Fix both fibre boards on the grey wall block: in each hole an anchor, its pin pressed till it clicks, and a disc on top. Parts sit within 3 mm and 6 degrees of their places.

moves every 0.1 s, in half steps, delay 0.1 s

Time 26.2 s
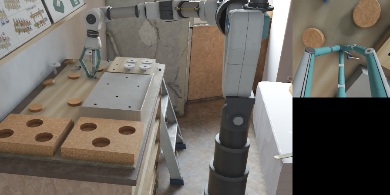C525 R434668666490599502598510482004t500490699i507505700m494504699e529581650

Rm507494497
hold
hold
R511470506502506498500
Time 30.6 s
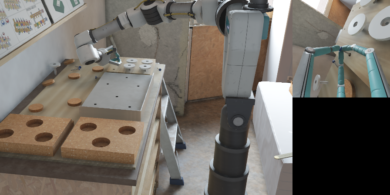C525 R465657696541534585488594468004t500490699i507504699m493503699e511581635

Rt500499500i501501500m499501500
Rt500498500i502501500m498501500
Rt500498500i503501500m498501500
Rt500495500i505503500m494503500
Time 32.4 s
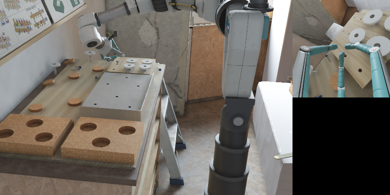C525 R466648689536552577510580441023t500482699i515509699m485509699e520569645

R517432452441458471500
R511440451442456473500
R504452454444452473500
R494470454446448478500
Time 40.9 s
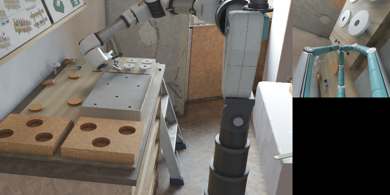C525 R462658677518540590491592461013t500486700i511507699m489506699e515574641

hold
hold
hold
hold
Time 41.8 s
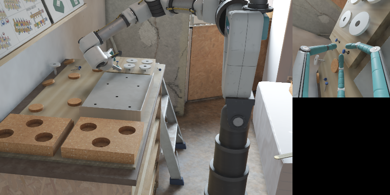C525 R462656676518541589492591459028t500479700i517510699m482510699e515572641

R474438377469480475500t500484500i514508500m486508500e478456479
R473438373467480472500t500484500i515509500m485509500e468444466
R471440371467478472500t500483500i515509500m485509500
R471446371467476474500t500483500i515509500m485509500
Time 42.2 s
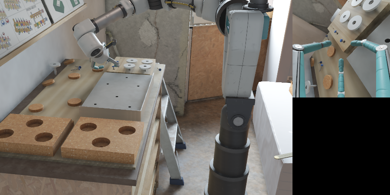C525 R456646654515555582512581443066t500460700i534520700m466519700e512564638

R472458369466474476500t500483500i515509500m485509500
R472468367466472476500t500483500i515509500m485509500
R472480365466470476500t500484500i514508500m486508500
R471492364466468478500
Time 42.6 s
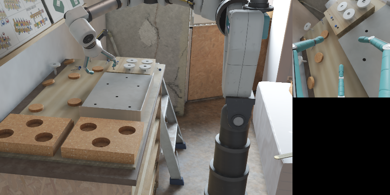C525 R451639631513569571533565431112t500437700i553531700m447531700e507558632

R470502366465466480500m495503499
R470508366467466482500
R472512367467466482500
R472514367467464484500e467486446
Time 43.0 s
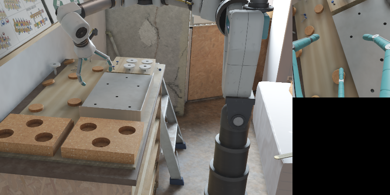C525 R444640606509581558555544429132t500427700i562536700m437536700e500559624

R472514367468462487500
R472510367467462491500
R472512367467462491500
R472516369469460493500
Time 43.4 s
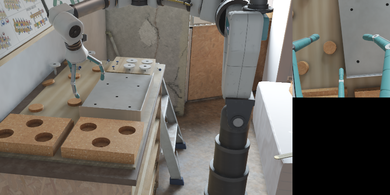C525 R438643582505590543573525437133t500427700i562536700m437537699e495558614

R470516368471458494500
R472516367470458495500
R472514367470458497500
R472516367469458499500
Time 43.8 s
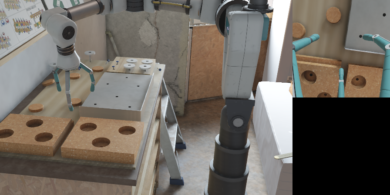C525 R433646560502596528586513451133t500427700i562536700m437537699e490562604

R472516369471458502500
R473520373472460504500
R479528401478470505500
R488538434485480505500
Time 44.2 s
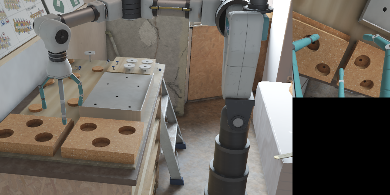C525 R426650533497600508597505476133t500427700i562536700m437537699e487568594

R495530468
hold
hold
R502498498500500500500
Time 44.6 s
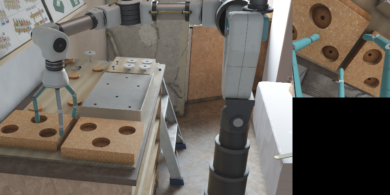C525 R424656524495600501599505485133t500427700i562536700m437537699e486572591

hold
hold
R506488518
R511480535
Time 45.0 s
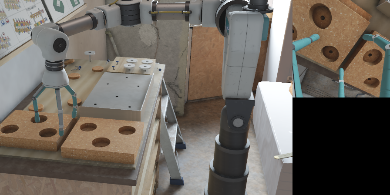C525 R424656524495600501599505485133t500427700i562536700m437537699e486572591

R513490544500502500500
R511508533
R506514518
R503508505
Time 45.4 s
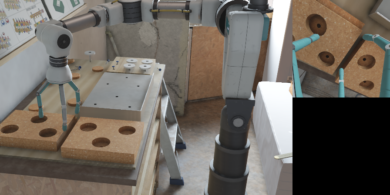C525 R426655531495600501599505484133t500427700i562536700m437537699e487571597

hold
hold
hold
R500514498
R500528498
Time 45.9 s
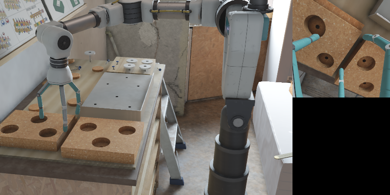C525 R426656532495600501599505484133t500427700i562536700m437537699e488572598

R502540498
R503536497
R503524497
hold
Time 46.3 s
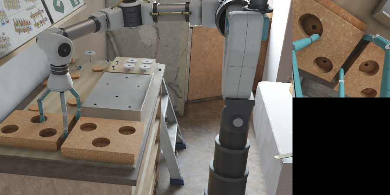C525 R426663532495600501599505484133t500427700i562536700m437537699e488575597

hold
Rt500502499i499499499m503498500
Rt500504499i497498499m505497500
Rt500505500i496498500m505497500
Rt500506500i495497500m505497500
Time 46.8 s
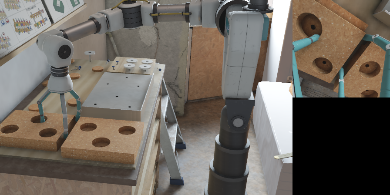C525 R426663531495600501599505484128t500429699i561535699m440535699e488576597

Rt500506500i495497500m505497500
R502498498t500501500i495497500m505497500
Ri495497500m505497500
Rm505496500
Ri495497500m505496500
Ri500499500m505496500
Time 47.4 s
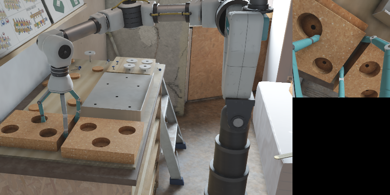C525 R426663531495600501599505484115t500431699i553532699m447531699e488576597

hold
Rm505496500
hold
hold
Rm504496500
hold
Rm504496500
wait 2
Rm504496500
Rt500510501i489494500m509492500
Rt500527500i468481497m530480496
Rt500544496i450471489m548470487
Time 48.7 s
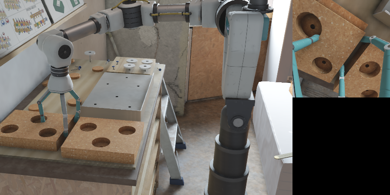C525 R426663531495600501599505484110t500431699i551530699m453530699e488576597

Rt500549495i452468486m549467484
Ri465470488m536468486
Ri481470492m519468491
Ri488469493m513467492
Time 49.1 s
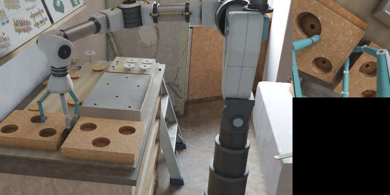C525 R426664532495600501599505484075t500432699i517527696m485527695e488576597

Ri489468493m512466492
Ri489467493m512465492
Ri490467493m511464492
R502492498
R504468499t500549495i491467493m509464493
R508440502i492467493m508464493
R520414513i493466494m507464493
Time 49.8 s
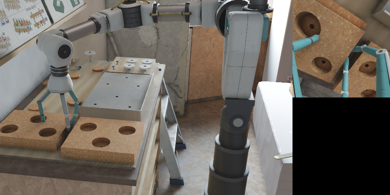C525 R426663532496600501599504484074t500430698i517526696m485526695e488576597

R539404527
R560416544i494467494m505464493
R577436558
R589464569i495467494m503463493e546478598
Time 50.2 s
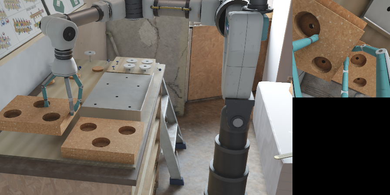C525 R432648536495600501599505484074t500429698i518525696m485525696e490568605

R595484572i496466495m502463494e554482600
R597494573
R599496571i498466495m501462494
R599498571
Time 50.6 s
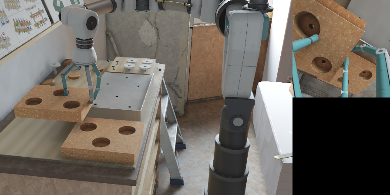C525 R448644548495600501599505484074t500430698i518525697m485525696e499564622

R599496573i498464494m500462494
R597496573
R597496573
R597496571
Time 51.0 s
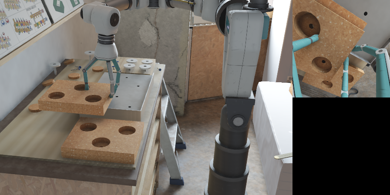C525 R465644562495600501599505484074t500430698i518525697m485525696e512564638

R597496571
R599496571
R595498570
R578510556
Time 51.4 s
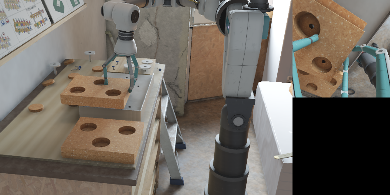C525 R482644575495600501599505484074t500430698i518525697m485525696e528564651

R555522539
R529520519
hold
R504498499
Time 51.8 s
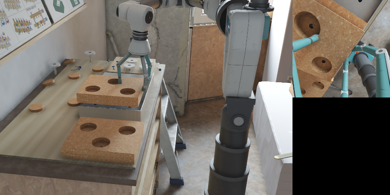C525 R494647583496600501599504484074t500430698i518525697m485525696e541566658

R503496497
hold
R503498497501500504500
R503510495e511498506
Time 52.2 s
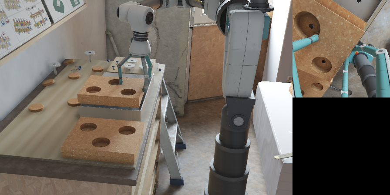C525 R494648583496600501599504484074t500430698i518525697m485525696e541566658

R506522493
R503528495
R503526495500500502500
R505516495
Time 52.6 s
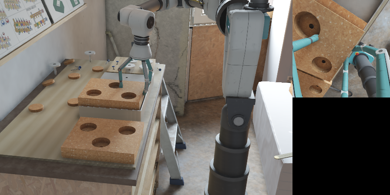C525 R494652583495600501599505484074t500430698i518525697m485525696e541567658

R508504492
R509498488m499462494
R509500488500500500500t500538498i495476496m502474496
R506500489t500513501i498493500m501493500
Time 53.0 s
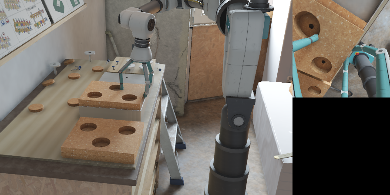C525 R495653582495600501599505484074t500429698i519524697m485525696e540568658

Rt500501500i500501500m499501500
Rt500500501i501502500m498502500
Rt500499500i502501500m497501500
Ri503501500m497501500
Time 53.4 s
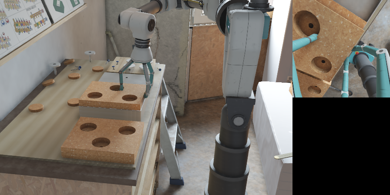C525 R495654581496600501599504484079t500426698i519526697m485527696e540568657

Rt500497500i508501501m492501501
R502498498t500492501i521504502m478503503
Rt500488501i530507502m468506503
Rt500487501i533510501m464510502
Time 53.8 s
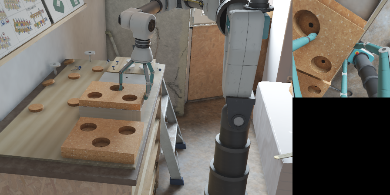C525 R496654581495600501599505484100t500419699i535529699m468528698e540568657

Rt500487501i527510501m471510501
Rt500493500i516506500m482507500
Rt500499500
Rt500503500
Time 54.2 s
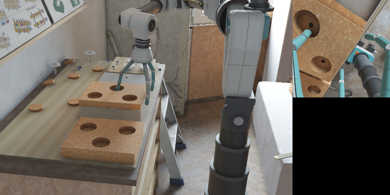C525 R496654581495600501599505484154t500405699i567539700m434540700e540568657

Rt500504500i501500500m499500500
Rt500504500
Rt500504500
Rt500504500
Rt500504500
Rt500504500
Rt500504500
Rt500504500
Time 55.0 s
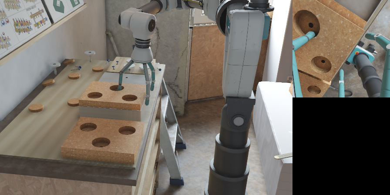C525 R496654581495600501599505484148t500416699i568539700m432540699e540568657

R499482494500498500500t500504500
R497456487500494500500t500503500
R487438464502478500500t500504500i495497500m505497500
R474440433502454498500t500509500i491494500m509494500e432474463
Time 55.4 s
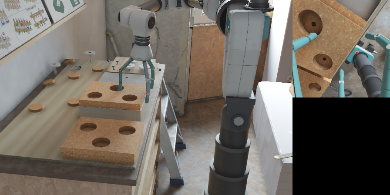C525 R495650580495600501599505486145t500421699i568539700m432540699e539567657

R460454403502434498500t500512500i491494500m509494500e402472442
R451466387503422497500t500514501i485491501m515491501
R452476383502420498500t500501500i499500500m501499500
R454482383502420498500t500505500i494497500m506496500
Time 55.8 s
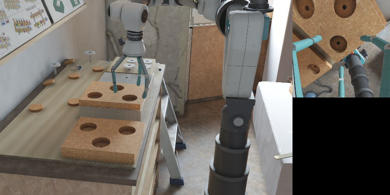C525 R489642567496600501598504519118t500434700i556532700m444533700e523562648

R454492385500420498500t500498499i504503499m495503499
R453502387500420498500
R453512387500420498500
R454520385500420498500i502501500m499501500
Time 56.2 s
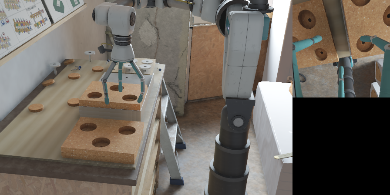C525 R479641544498600500573501568119t500434699i556533699m443533699e505562631

R454526385500418498500e438516398
R454532385498418500500e447518398
R460540403498430500500
R472550430498452502500
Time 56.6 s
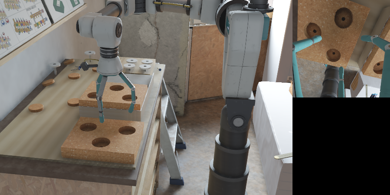C525 R470646524500600500531500595120t500434699i557533699m443533699e493565611

R486546462500474502500
R495530485500488502500
hold
hold
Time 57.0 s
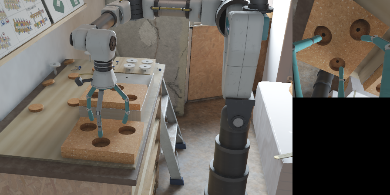C525 R467653517500600500515500599120t500434699i557533699m443533699e489569603

hold
R503516497
R503534497
R503548497
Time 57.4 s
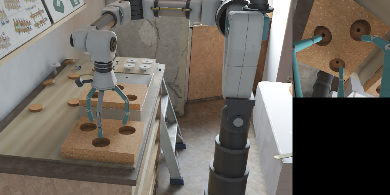C525 R467655517500600500515500599120t500434699i557533699m443533699e489570603

R500546498
R501530496
hold
hold
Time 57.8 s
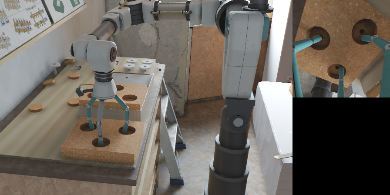C525 R467662517500600500515500599120t500434699i557533699m443533699e489574602

Rt500504500i497498500m503498500
Rt500506500i495497500m505497500
Rt500506500
Rt500506500i495497500m505497500
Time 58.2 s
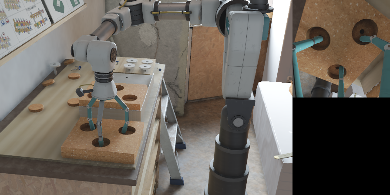C525 R467663517500600500515500599111t500438699i554531699m446531699e489574602

Rt500506500i495497500m505497500
Rt500506500i495497500m505497500
Rt500506500i495497500m505497500
Rt500506500i495497500m505497500
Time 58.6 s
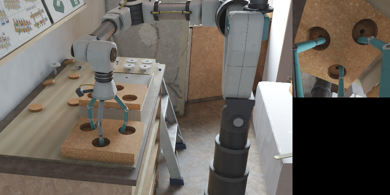C525 R467662517500600500515500599098t500446699i548528699m452528699e489574602

Rt500505500i495497500m505497500
Rt500505500i496497500m505497500
Rt500505500i499500500m500500501
Rt500505500i500501500
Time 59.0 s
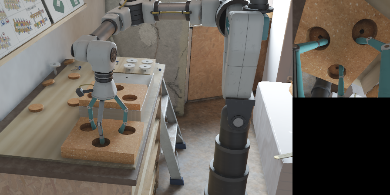C525 R467662517500600500515500599087t500453699i545525699m455525699e489574602

Rt500505500i500501500m500501500
Rt500505500m500500499
Rt500505500
Rt500505500
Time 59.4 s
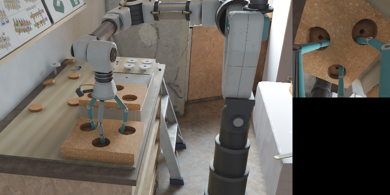C525 R467662517500600500515500599084t500459699i545526699m454526699e489574602

Rt500511498i484491498m516491498
Rt500524494i467481493m533481494
Rt500534490i454474487m546474488
Ri455477488m546477488
Rt500524493i453480487m547480487
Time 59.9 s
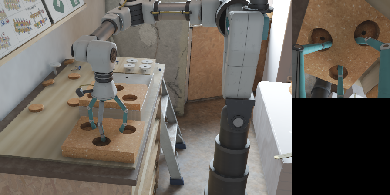C525 R467663517500600500515500599071t500470697i542520699m457520699e489574602

Rt500520495i452482487m549482487
Rm549483487
Ri451483487
R502492498m550484486
R502468498i450484486
R502438498
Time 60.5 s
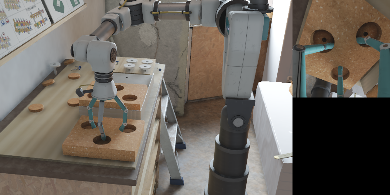C525 R467662517500600500515500599068t500473697i542520699m457521699e489574602

R500406498t500517495i450485487m549484487
R502390502500504500500
R503400523500520500500i451486487m549485487
R506422546500538500500t500515496i450485487m549486487
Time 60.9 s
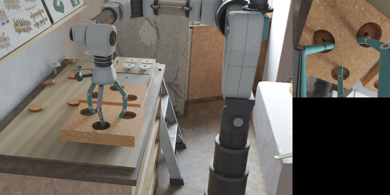C525 R467647518499600500516500599068t500473696i542521699m457521699e489567603

R507454569500556500500
R507476579500564500500t500514496i450486487
R508492584500568498500t500514497m550487487
R508496584500568498500t500513497i450487487
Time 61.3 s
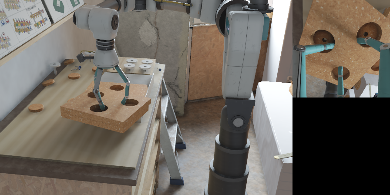C525 R468639530499600500548501588068t500473696i542521699m457521699e494562613

R508498584500568498500e545496573
R509498582502568500500t500512497i450488487m550487487e548494572
R509496582502568500500e549494566
R509496582502568500500t500511498i449488487m550488487e551498565
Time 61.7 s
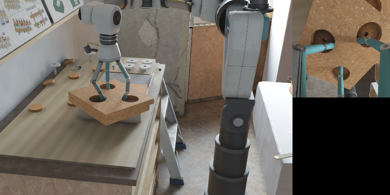C525 R469640543500600500576500565068t500474697i542522699m457522699e502562626

R508496584500568500500t500510498i449489487m551488487e556498563
R508498584500568500500
R508496584500568500500t500509498m551489487
R509496582502568498500i449489487m552489486
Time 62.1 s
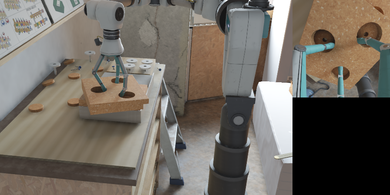C525 R470640560499600500597501523069t500473697i542522699m457522699e511561637

R509496582502568498500t500508498m552490486
R509494582502568500500i448490486
R508494584502568500500t500507498
R508494584502568500500i448491486m552490486
